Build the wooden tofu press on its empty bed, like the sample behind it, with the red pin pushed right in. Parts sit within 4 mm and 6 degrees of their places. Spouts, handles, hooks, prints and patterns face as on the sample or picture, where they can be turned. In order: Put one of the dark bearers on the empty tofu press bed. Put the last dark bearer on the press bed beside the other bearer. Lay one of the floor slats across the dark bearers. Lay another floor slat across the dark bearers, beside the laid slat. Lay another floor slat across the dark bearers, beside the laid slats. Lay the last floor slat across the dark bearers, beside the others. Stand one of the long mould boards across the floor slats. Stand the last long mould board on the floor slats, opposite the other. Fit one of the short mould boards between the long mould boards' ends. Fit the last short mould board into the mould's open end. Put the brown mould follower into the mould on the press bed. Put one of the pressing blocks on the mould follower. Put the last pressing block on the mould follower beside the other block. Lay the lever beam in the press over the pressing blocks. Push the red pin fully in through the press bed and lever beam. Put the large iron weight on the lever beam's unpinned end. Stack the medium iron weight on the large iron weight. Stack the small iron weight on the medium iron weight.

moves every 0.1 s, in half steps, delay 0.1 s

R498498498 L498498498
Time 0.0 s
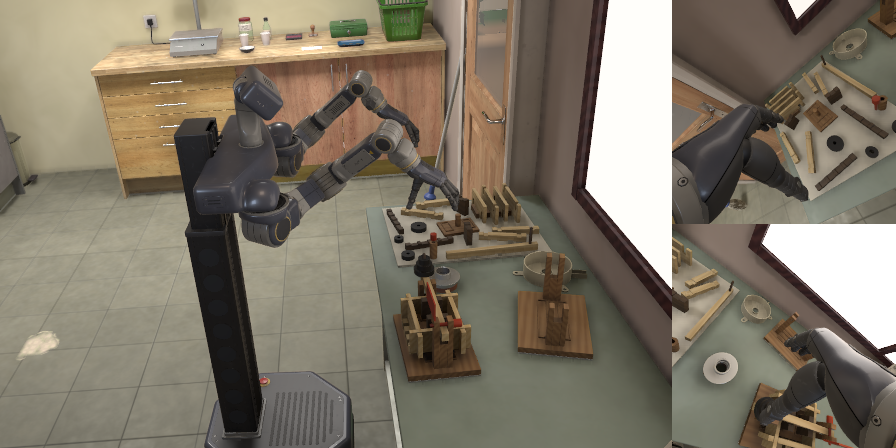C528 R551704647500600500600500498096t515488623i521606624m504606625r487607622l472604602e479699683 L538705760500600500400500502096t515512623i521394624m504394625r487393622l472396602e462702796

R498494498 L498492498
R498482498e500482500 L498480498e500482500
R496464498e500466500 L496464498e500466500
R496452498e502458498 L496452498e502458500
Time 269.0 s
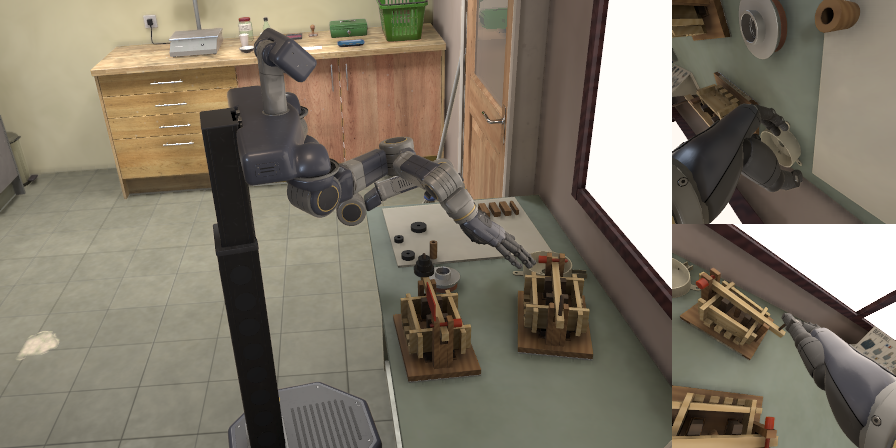C528 R573710583495600503597505477029t557603574i526641601m504653602r482644597l461621587e529671657 L599755699577561519519450584064t516492624i524414625m506413625r490460566l479461560e496731702

R425450439498510500500 L473522558484480525500
R425450441498510500500e532458455 L471522558484480525500
R427450443498508498500t498501500 L469522557484480525500
R429452443498508498500t500501500i501503496 L469520557484478523500e515490513
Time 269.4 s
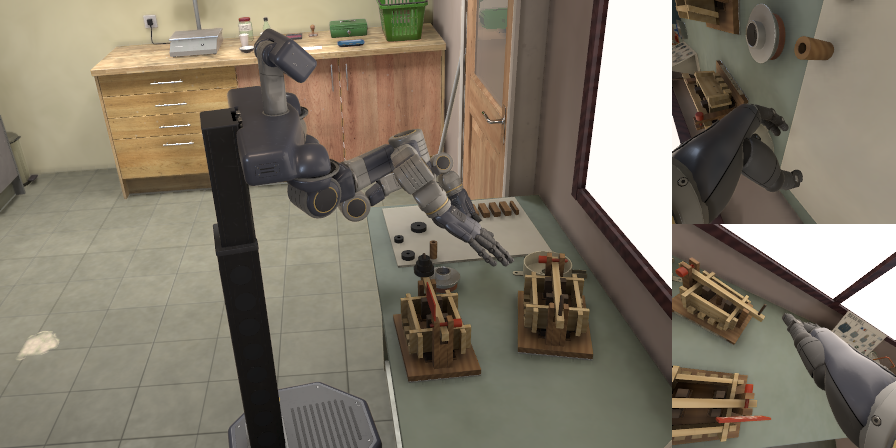C528 R557699570498600502595503470029t556604574i526641600m504653602r482644597l460621588e536664648 L592761712560577521514464592064t516492624i524414625m506413625r490460566l479461560e498730706

R440460452498506500500t501500500 L467516555486478523500
R457470466498504500500t500500501 L463516551486478523500
R478484482500502500500t501500500 L461514553484476523500
R492494495 L461510553484476523500
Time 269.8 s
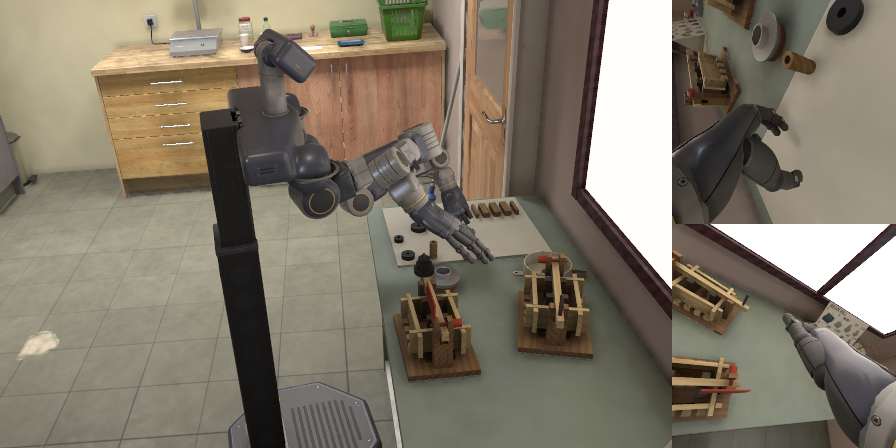C528 R545691561499600501594501466028t556604575i527641600m504653602r482644597l460621588e542655636 L584766724541589520503477597064t516492624i524414625m506413625r490460566l479461560e500728709

Rt499500500 L457506550484476521500
Rt497501500 L454504548484476521500
Rt496501500 L448500544486474521500
Rt496501500 L446496539486474519500
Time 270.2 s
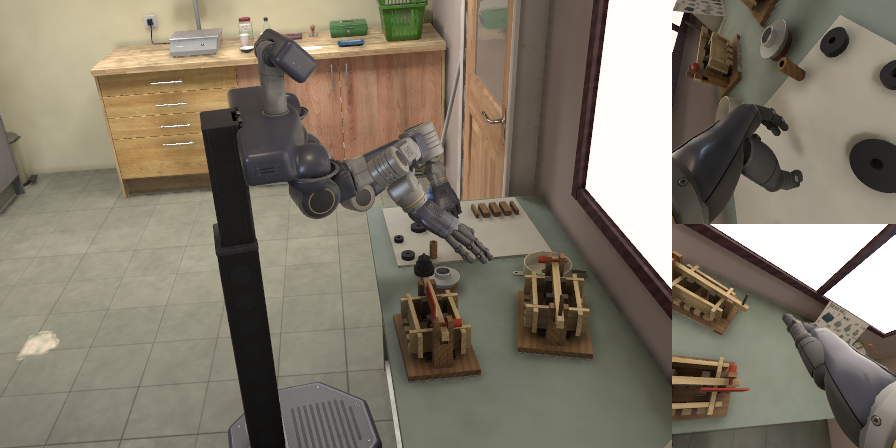C528 R545691561499600501594502466028t555604574i527641600m504653602r482644597l460621588e542655635 L574767735523596514487489598064t516492624i524414625m506413625r490460566l479461560e501727714

Rt501500500 L444494537486472517500
L444492537486472517500
L442494537487472515500
L444496537487472513500
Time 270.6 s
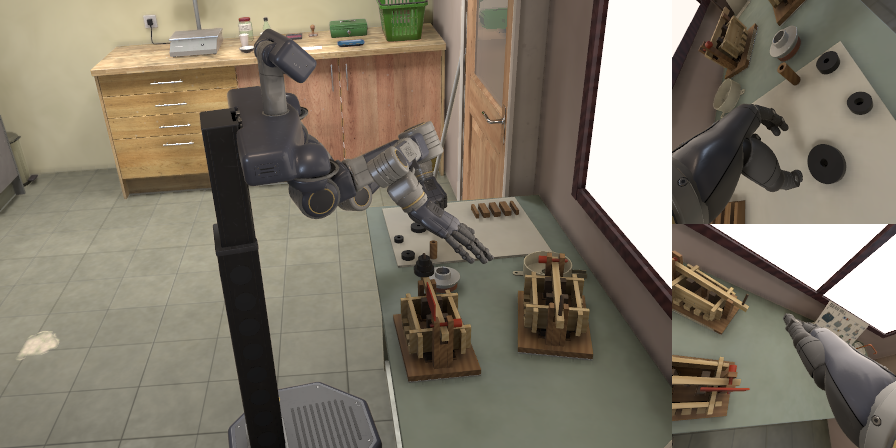C528 R545691561499600501594502466028t555604574i527641600m504653602r482644597l460621588e542655635 L562766744507599507467496594064t516492624i524414625m506413625r490460566l479461560e498729717

L457508528489476509500
L470520517491480507500
L483516509
hold
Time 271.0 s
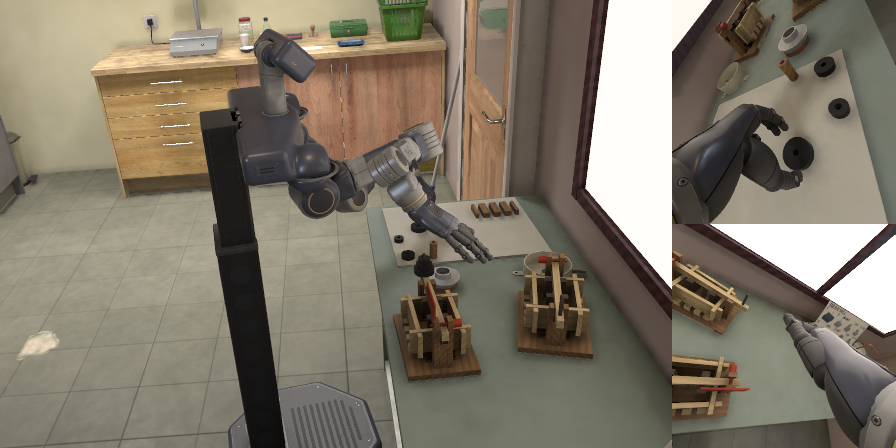C528 R545691561499600501594502466028t556604574i527641600m504653602r482644597l460621587e542655635 L553769749500600500452500588064t516492624i524414625m506413625r490460566l479461560e495731719

hold
hold
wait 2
R496498502 L500498498
L500498496
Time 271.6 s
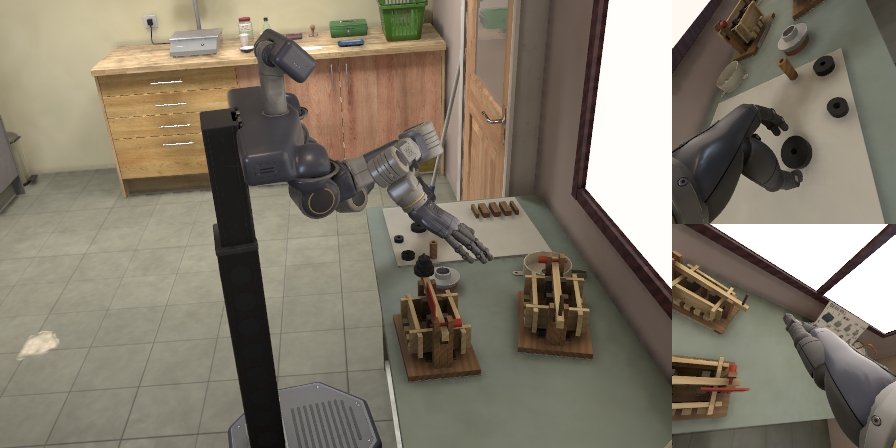C528 R545691561499600501594502466028t556604574i527641600m504653602r482644597l460621587e542655635 L553769749500600500452500588064t516492624i524414625m506413625r490460566l479461560e495731719

L498498498
hold
hold
L498508500t499502500i500499500m500499500
L500516498
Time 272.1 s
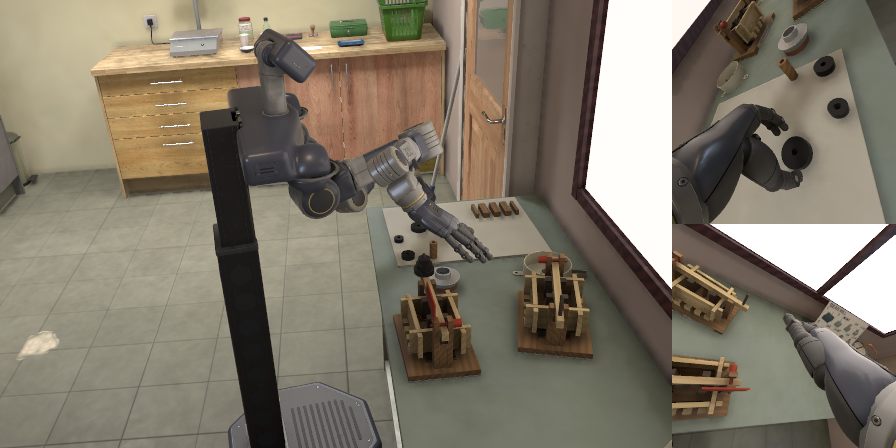C528 R545691561499600501594502466028t556604574i527641600m504653602r482644597l460621587e542655635 L553769749500600500452500588064t516492624i524414625m506413625r490460566l479461560e495731719

L500522498
L498522500
L498520500
L498516500
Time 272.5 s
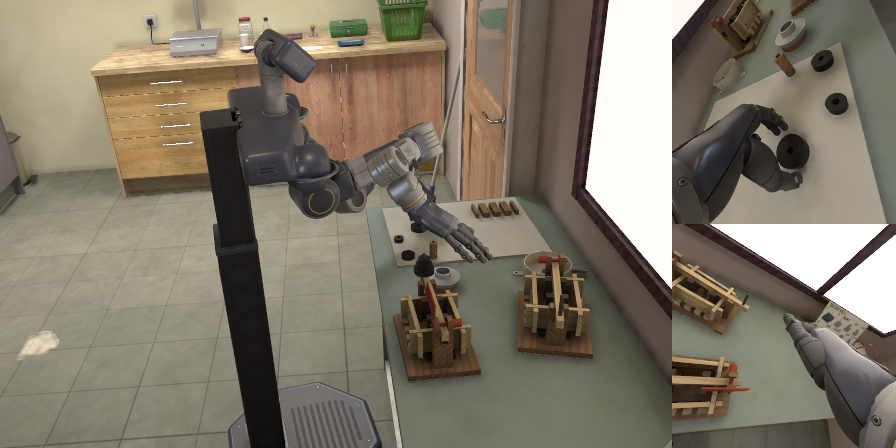C528 R545691561499600501594502466028t556604574i527641600m504653602r482644597l460621587e542655635 L553774749500600500452500588066t515494624i524413625m506413625r490460566l479461560e494732719

L498508500
hold
hold
Lt500493500i500506500m500505500
hold
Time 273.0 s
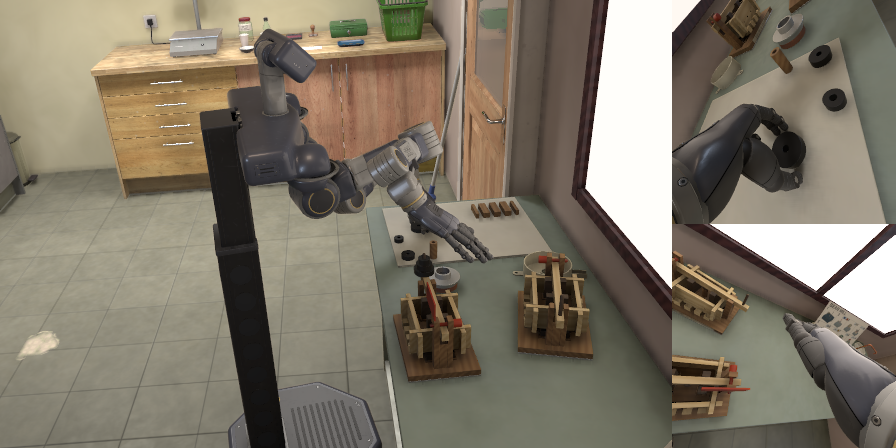C528 R545691561499600501594502466028t556604574i527641600m504653602r482644597l460621587e542655635 L553776749500600500452500588066t515494624i524413625m506413625r490460566l479461560e493732719

Li500506500m500505500
Lt500495500i500505500m500505500
Li500505500m500505500
Lt500496500i500501500
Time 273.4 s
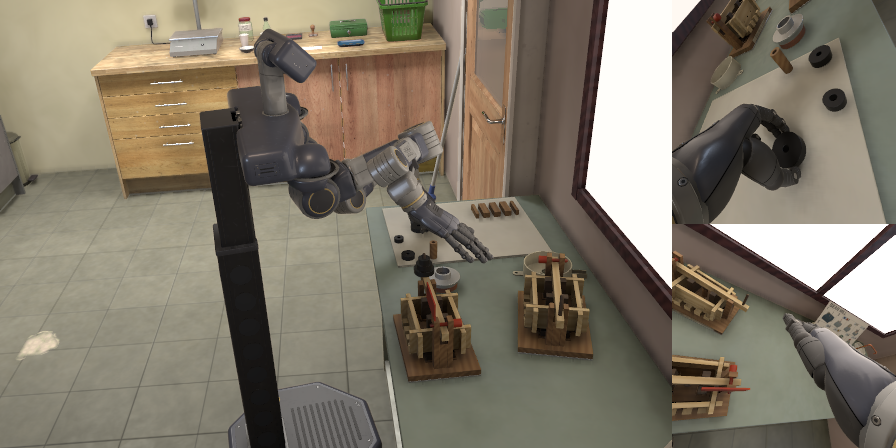C528 R545691561499600501594502466028t556604574i527641600m504653602r482644597l460621587e542655635 L553776749500600500452500588053t515487624i524420625m506419625r490460566l479461560e493732719

Li500501500m500501500
Lt501487499i499506500m500504500r500499498l500500498
Lt502478497i499511499m500509498r500500497
L498500498t502475495i499512498m500511497l501500497
L498494498t502475495i499514498m500513497r500500497
L498486498r500500497l501499497
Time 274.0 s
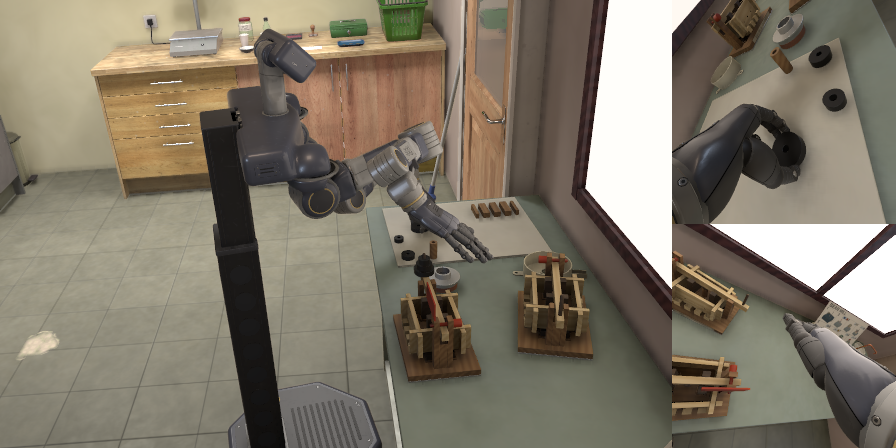C528 R545691561499600501594502466028t556604574i527641600m504653602r482644597l460621587e542655635 L553776749500600500452500588048t515484624i524421625m506421625r490460563l479461558e493732719

L500470500r500500497e512492497
L500452500r500500497l500500498e516488497
L498452500r500500497l500500498
L496474500
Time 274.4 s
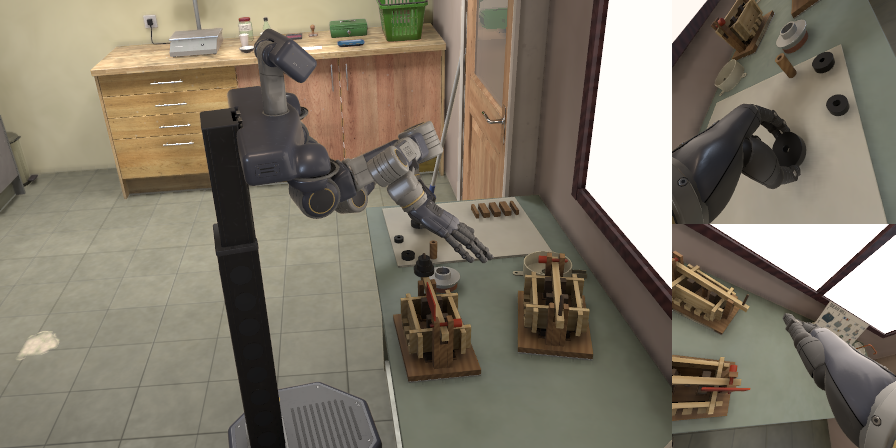C528 R545691561499600501594502466028t556604574i527641600m504653602r482644597l460621587e542655635 L554770749500600500452500588048t515485624i524422625m506421625r491460560l479460555e495731718

Lr500499498l500499498
hold
hold
L521496488502496498500r499499499l500499499
L544492478505492494500
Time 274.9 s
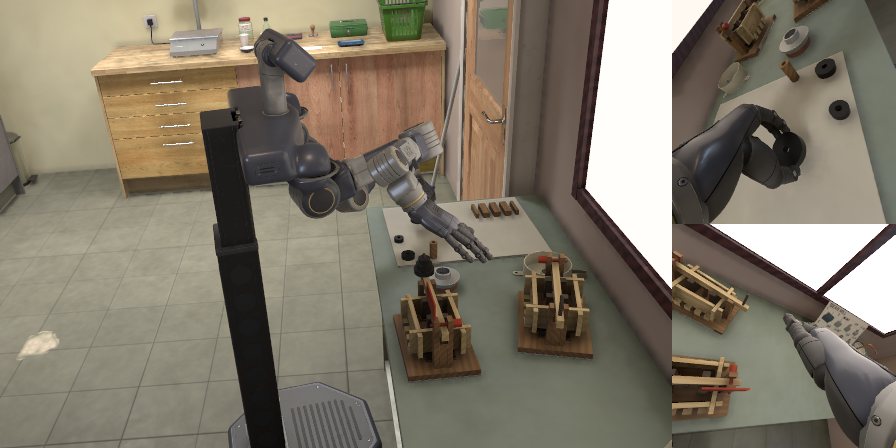C528 R545691561499600501594502466028t556604574i527641600m504653602r482644597l460621587e542655635 L553767749500600500452500588048t515485624i524422625m506422625r491459557l479460552e496730718

L559480469507492495500
L565468464507490495500r500499499l500499499
L564456462
L558446461500496498500
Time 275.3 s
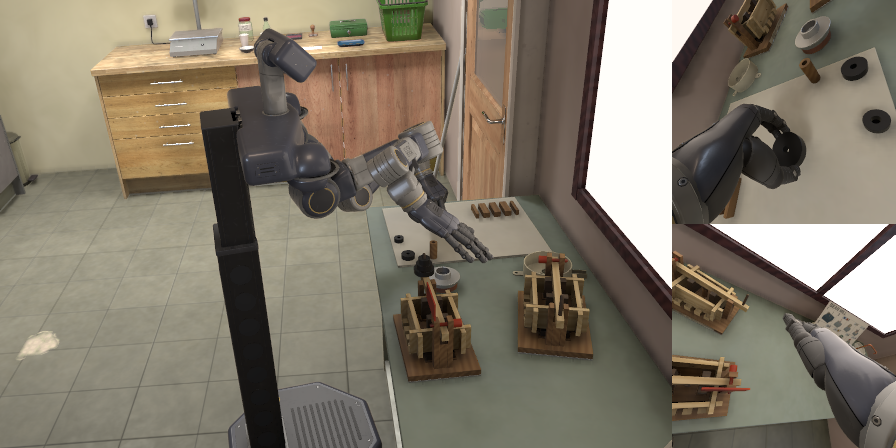C528 R545691561499600501594502466028t556604574i527641600m504653602r482644597l460621587e542655635 L566763743503600504446498584048t515485624i524422625m506422625r490458556l478459551e499728715

L548438462496500502500
L537440463493504505500
L531452469496504504500
L524466476496504502500
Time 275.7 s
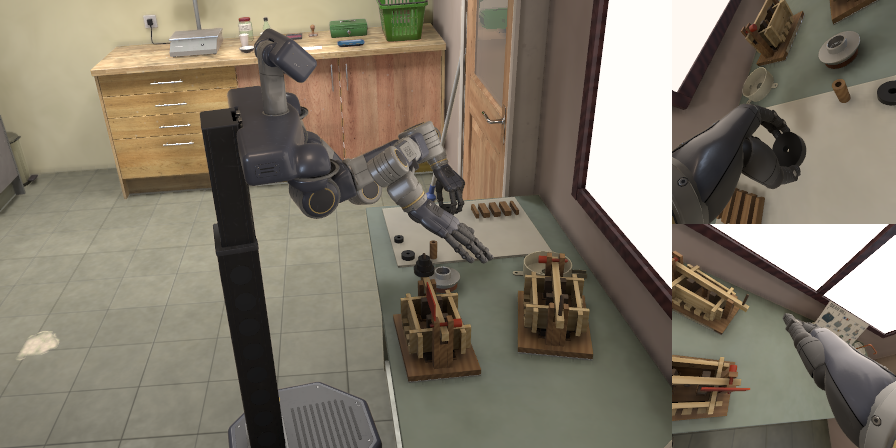C528 R545691561499600501594502466028t556604574i527641600m504653602r482644597l460621587e542655635 L577751734501600502446499584048t515485624i524422625m506422625r490458556l478458551e507721714

L513480487498502502500
hold
hold
hold
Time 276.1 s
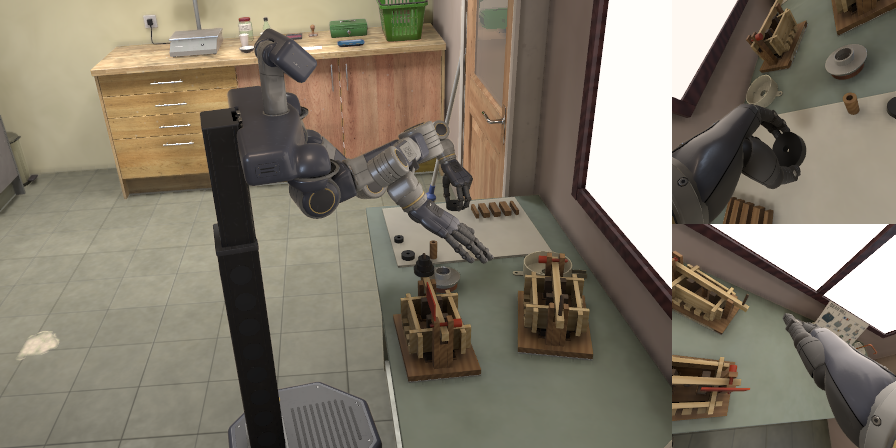C528 R545691561499600501594502466028t556604574i527641600m504653602r482644597l460621587e542655635 L581747731500600500448499585048t515485624i524422625m506422625r490458556l478458551e511718714

hold
hold
B500495498
B499485496
B497474493
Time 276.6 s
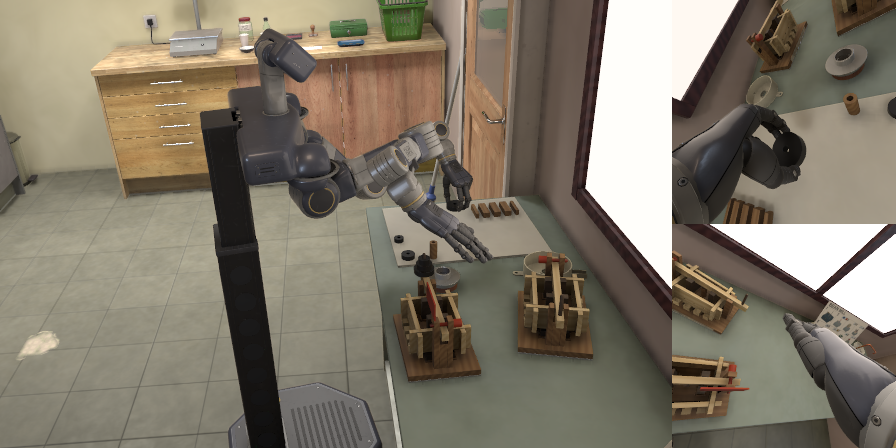C528 R545691560499600501594502465028t556604574i527641600m504653602r482644597l460621587e542655634 L581747729500600500448500585048t515485624i524422625m506422625r490458556l478458551e511718713

B496465489
B496456486
B495449485
B494444483
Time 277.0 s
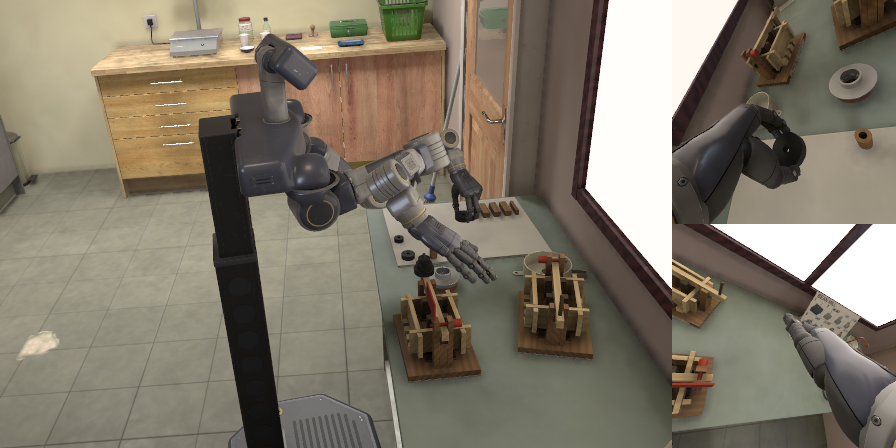C528 R543691539499600501593502462028t556604574i527641600m504653602r482644597l460621587e543655616 L586747707500600500451500587048t515485624i524422625m506422625r490458556l478458551e514718696

B493441482
B493438481
B494438481
B494440481
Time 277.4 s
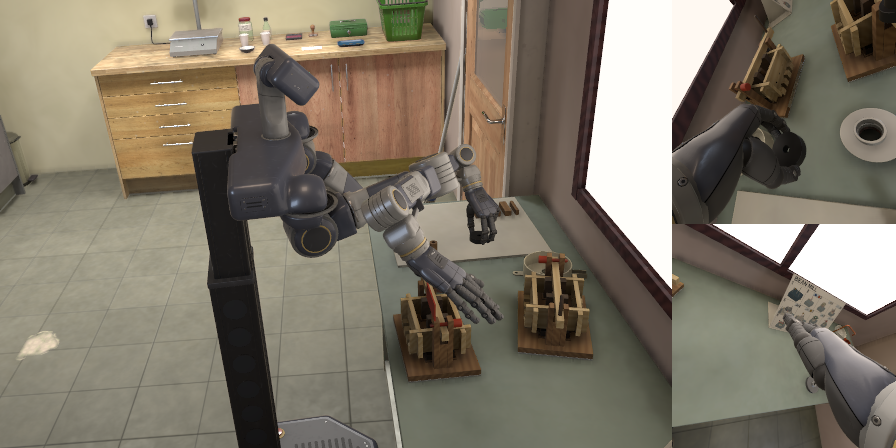C528 R539691506499600501590502457028t556604574i527641600m504653602r482644597l460621587e543655585 L591747672500600500456500590048t515485624i524422625m506422625r490458556l478458551e519718666

B494443482
B494448484
B495455487
B496463489
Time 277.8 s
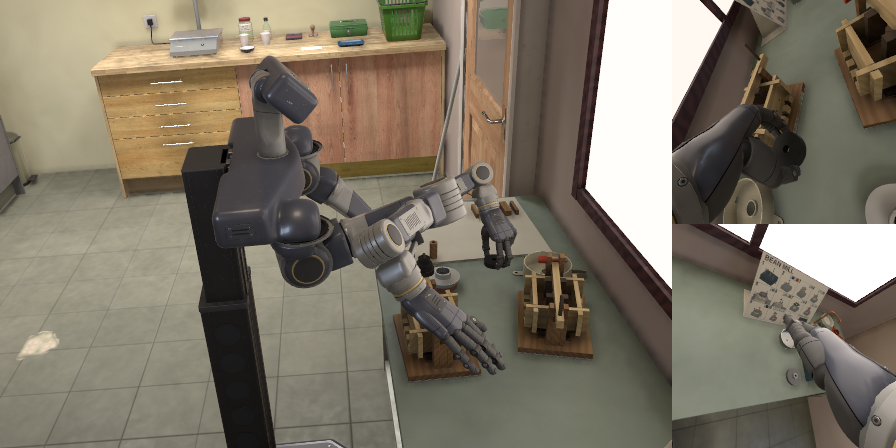C528 R534692476499600502588502452028t556604574i527641600m504653602r482644597l460621587e542655554 L594747639500600501461499592048t515485624i524422625m506422625r490458556l478458551e522718636

B497471491
B499481494
B500492497
hold
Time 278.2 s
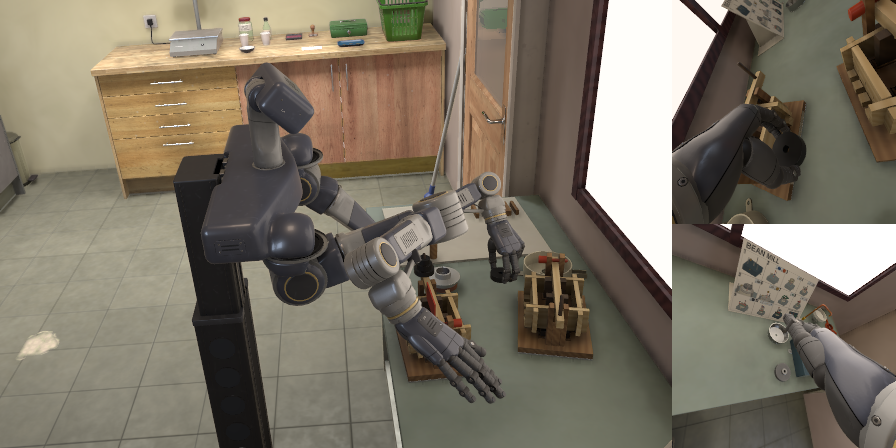C528 R531691463499600502587502450028t556604574i527641600m504653602r482644597l460621587e540655538 L595747624500600501463499593048t515485624i524422625m506422625r490458556l478458551e523718621

hold
hold
hold
hold
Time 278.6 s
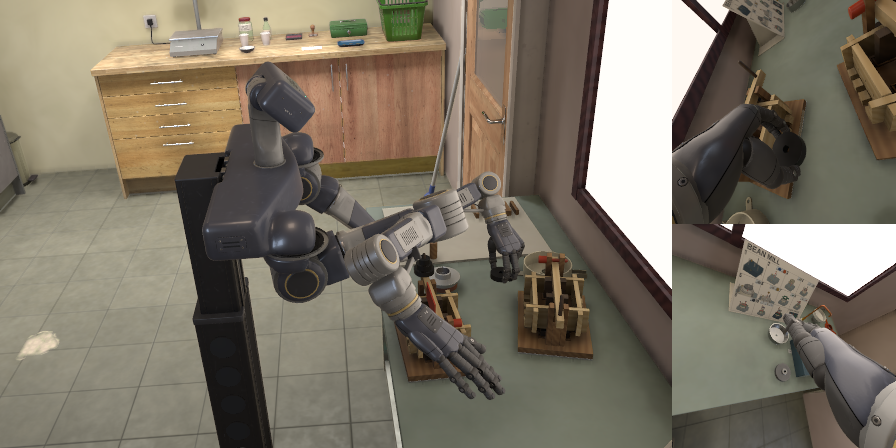C528 R531691464499600501587502450028t556604574i527641600m504653602r482644597l460621587e541655538 L595747625500600500463500593048t515485624i524422625m506422625r490458556l478458551e523718621

hold
hold
hold
L510476477
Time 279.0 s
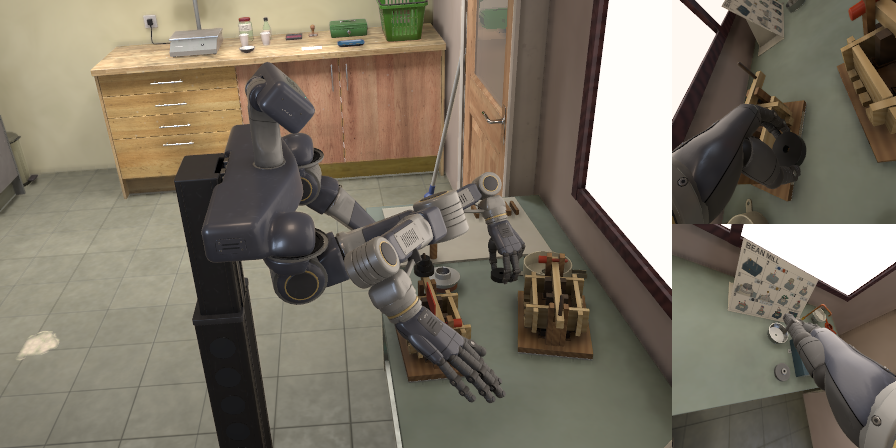C528 R531691463499600501587502450028t556604574i527641600m504653602r482644597l460621587e541655537 L595747624500600500463500593048t515485624i524422625m506422625r490458556l478458551e523718620

L523456448
L530446432
L532444431
L532444429
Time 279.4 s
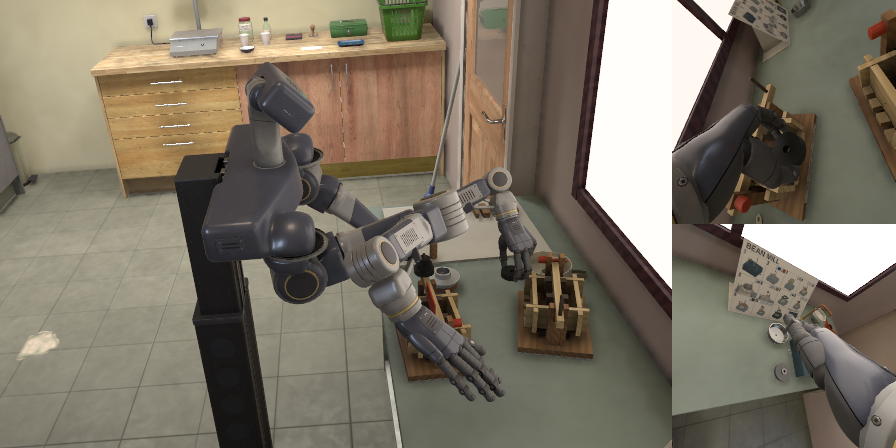C528 R531691463499600501587502450028t556604574i527641600m504653602r482644597l460621587e541655537 L601738613500600500463499593048t515485624i524422625m506422625r490458556l478458551e526713617

L532446429500496500500
L534450429498484500500
L537454427498472498500
L537462427498468498500
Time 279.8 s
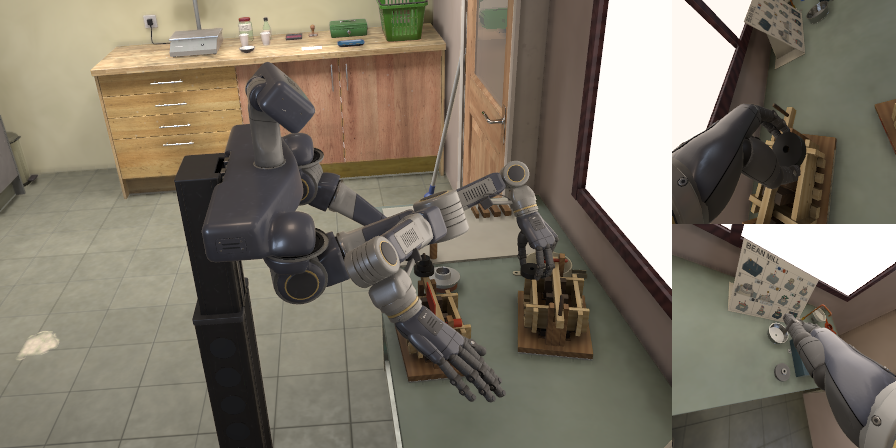C528 R531691463499600501587502450028t556604574i527641600m504653602r482644597l460621587e541655537 L609727597499600500455500590048t515485624i524422625m506422625r490458556l478458551e531705611

L537468427498468498500
L533480425500468498500
L528494428500468498500
L519510449500476498500
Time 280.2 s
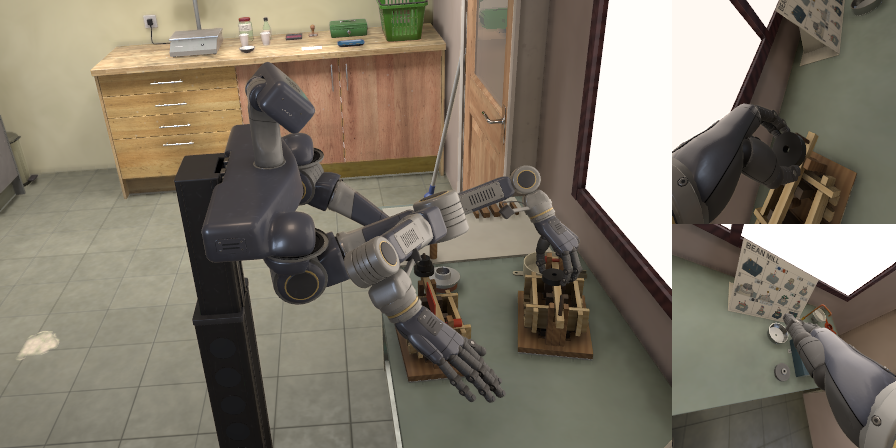C528 R531691463499600501587502450028t556604574i527641600m504653602r482644597l460621587e541655537 L617722580500600500435500576048t515485624i524422625m506422625r490458556l478458551e531700603

L508520473500484498500
L501514492
hold
L498496502
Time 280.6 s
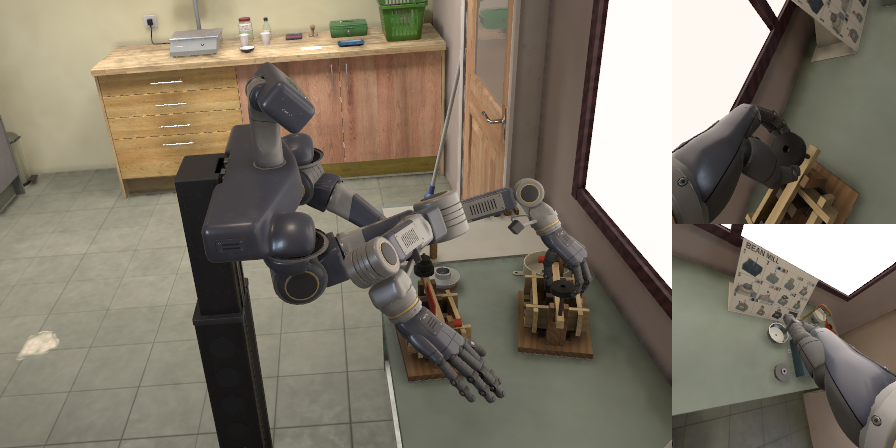C528 R531691463499600501587502450028t556604574i527641600m504653602r482644597l460621587e541655537 L619726574501600500427500569048t515485624i524422625m506422625r490458556l478458551e530700599

hold
hold
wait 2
L496496504
hold
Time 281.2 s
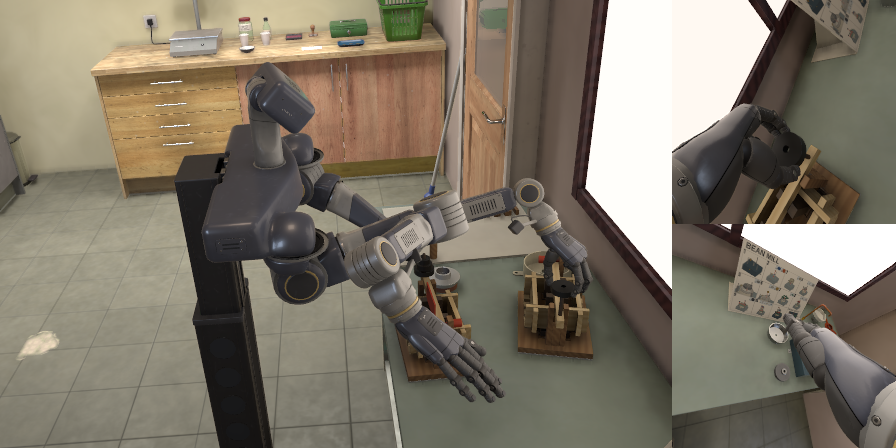C528 R531691463499600501587502450028t556604574i527641600m504653602r482644597l460621587e541655537 L619726574501600500428501569048t515485624i524422625m506422625r490458556l478458551e530700599

hold
hold
L496504500
L496510500500498502500
L496512500
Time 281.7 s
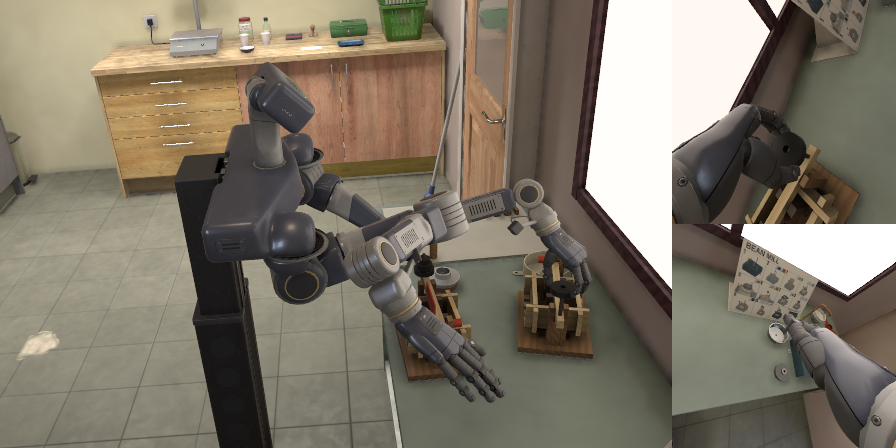C528 R531691463499600501587502450028t556604574i527641600m504653602r482644597l460621587e541655537 L619727574501600500427500569048t515485624i524422625m506422625r490458556l478458551e529701599

L498512502
L496516502
L496522502
L498526502
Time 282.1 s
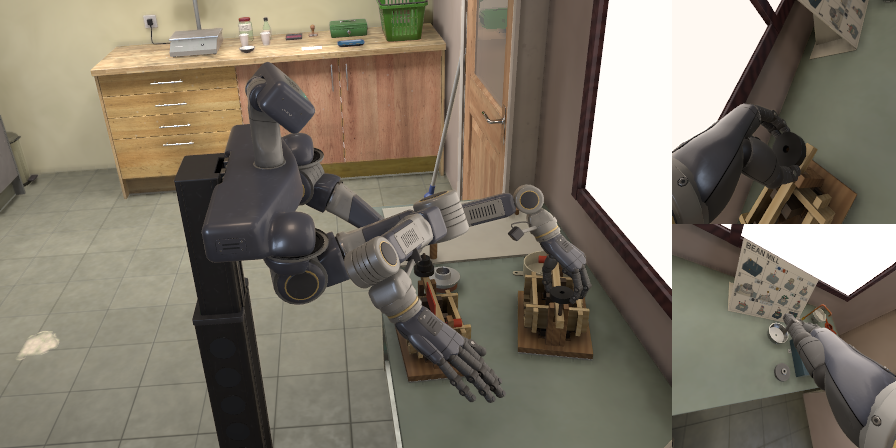C528 R531691463499600501587502450028t556604574i527641600m504653602r482644597l460621587e541655537 L619731574500600500427500568048t515485624i524422625m506422625r490458556l478458551e529702599

L498526502
L496526502e496504498
L496526502e496504498
L498526502e498504502
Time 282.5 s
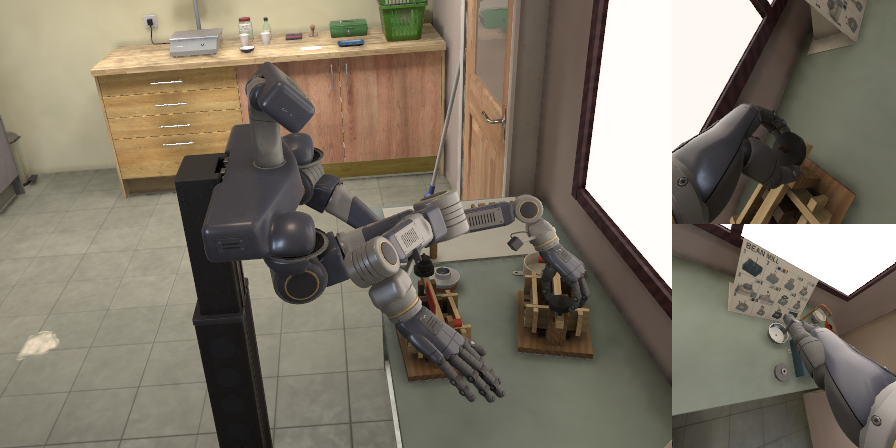C528 R531691463499600501587502450028t556604574i527641600m504653602r482644597l460621587e541654537 L619737574500600500427500568048t515485624i524422625m506422625r490458556l478458551e528704599

L498524502
L498516502
L496508502
L496504502
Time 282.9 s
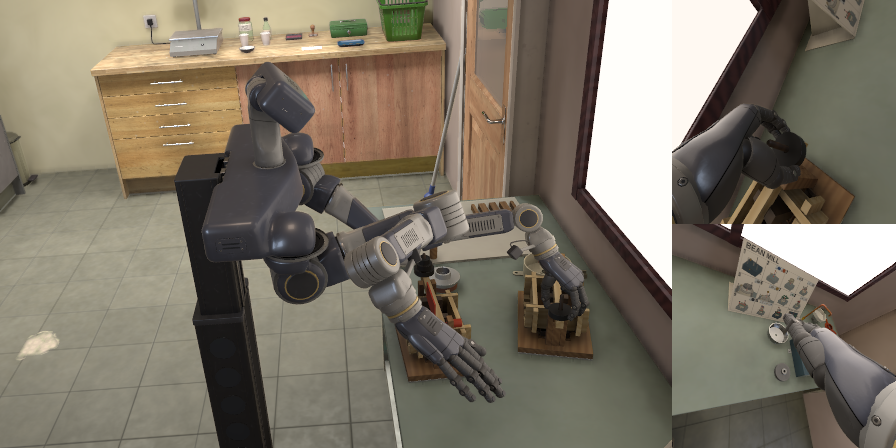C528 R531691463499600501587502450028t556604574i527641600m504653602r482644597l460621587e541655537 L619742574500600500427500568048t515485624i524422625m506422625r490458556l478458551e527706599

L496502500
hold
L498500502
L498500502
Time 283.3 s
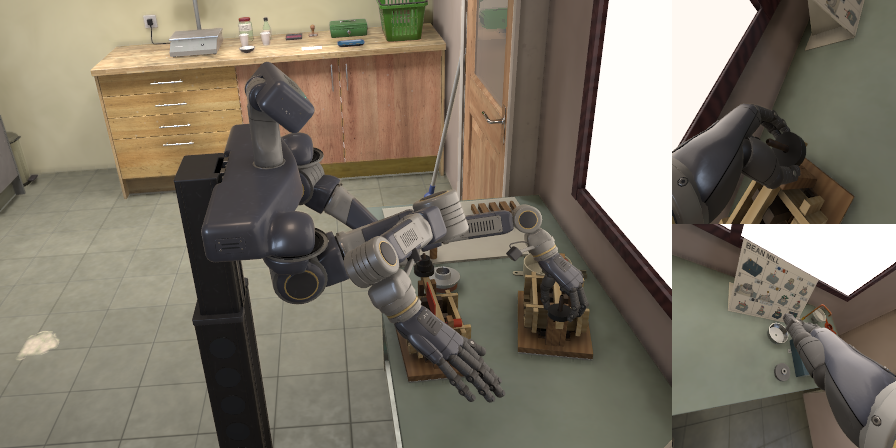C528 R531691463499600501587502450028t556604574i527641600m504653602r482644597l460621587e541654537 L619743574500600500427500568048t515485624i524422625m506422625r490458556l478458551e526706600

hold
L496502502t501480496i499510498m500509498r500499500
Lt500493500i500503500m500503500r500499500
Lt500501500i500499500m500499500r500501500
Lt500502500i500498500m500498500r500501500
Lt500503500i500497500m500497500
L498500502t500504500i500496500m500496500
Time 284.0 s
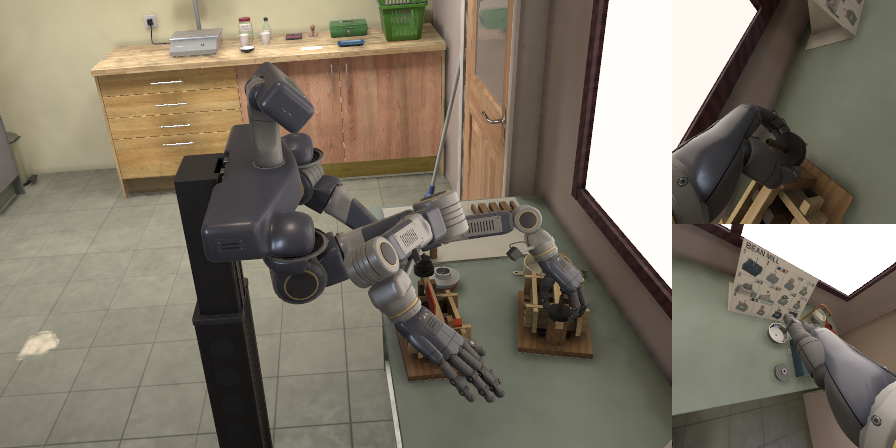C528 R531691463499600501587502450028t556604574i527641600m504653602r482644597l460621587e541655538 L619743574500600500427500568052t515487625i524420625m506420625r490458556l478458551e526706600

Lt500508500i500493500m500492500r500500503l500502504
Lt500506500m500495500r500501503l500501503
Lm500497500r500501507l501502506
Ll500500503
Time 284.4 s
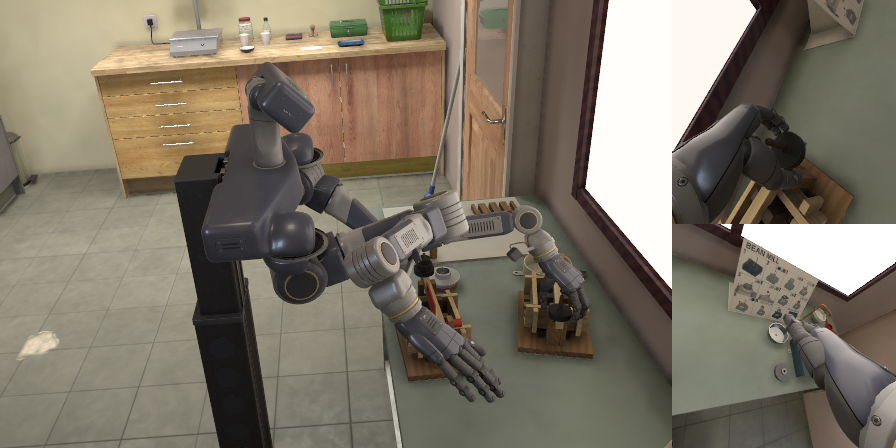C528 R531691463499600501587502450028t556604574i527641600m504653602r482644597l460621587e541655537 L619744574500600500427500568065t515493625i524414626m506413625r490459558l478460553e526706600

Ll500500503
Lt500499500r500501503l500500502
Lr500500502
Lr500500502
L498496502l500500501
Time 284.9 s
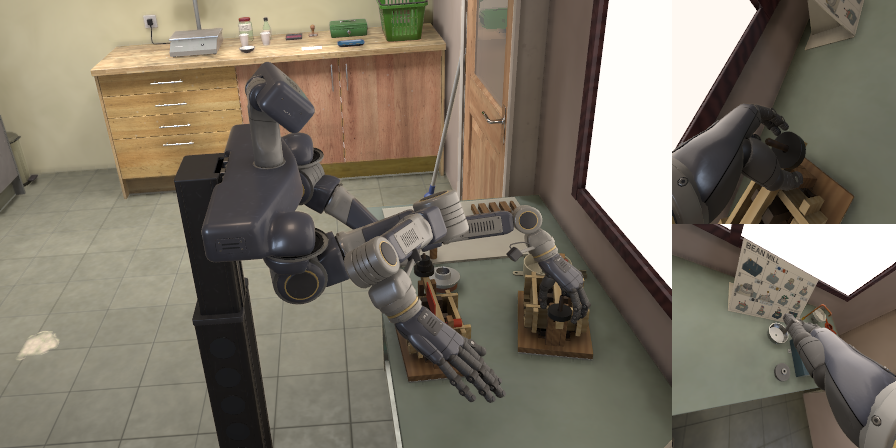C528 R531691463499600501587502450028t556604574i527641600m504653602r482644597l460621587e541655537 L619743574500600500427500568066t515494625i524413625m506413625r490460565l478460558e526706600

L498488502
L496476504
L495454512l501501501
L496434524
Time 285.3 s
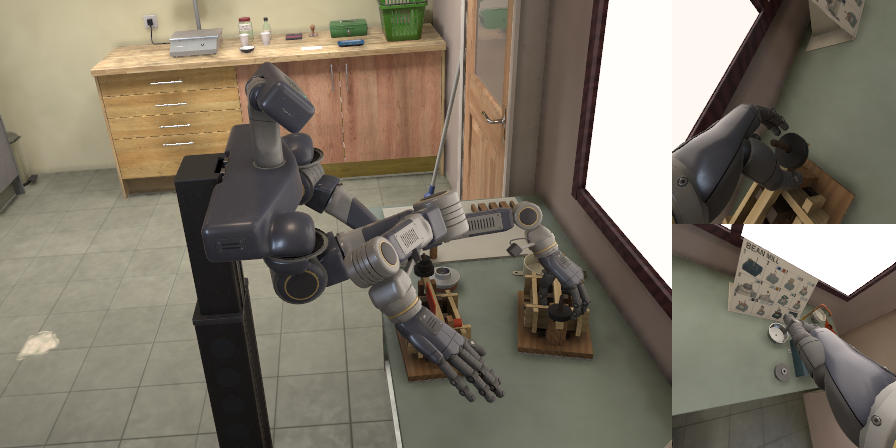C528 R531691463499600501587502450028t556604574i527641600m504653602r482644597l460621587e541655537 L619740574500600500427500568066t515494625i524413625m506413625r490460566l478460559e527706599

L493438554500498498500
L489454581504496496500
L485476595511488493500
L485494599517480487500
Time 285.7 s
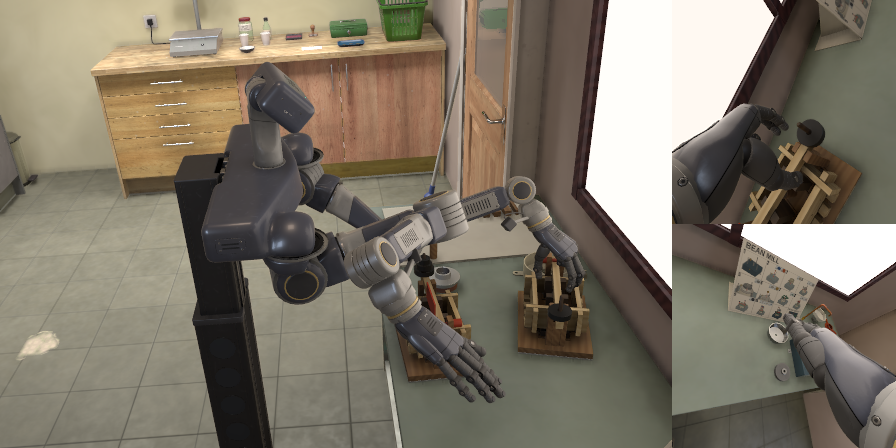C528 R531691463499600501587502450028t556604574i527641600m504653602r482644597l460621587e541655537 L618728588503600502425500566066t515494625i524413625m506413625r490460566l479461560e528705602

L481506599520476484500
L475512598518476483500e467552513
L469516596516478483500e463552513
L464516593516480483500e458550516
